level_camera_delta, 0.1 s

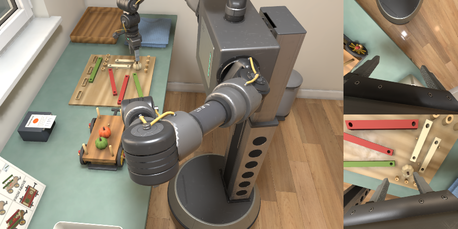R -204 875 1291, 0 100 0, -47 0 88, 66. L -85 821 531, 0 100 0, 49 0 -87, 110. Base. Camera 1761, 0 72 69, 100 0 0

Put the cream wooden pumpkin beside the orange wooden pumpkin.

R504522525500509500500 L500500500 B500500500
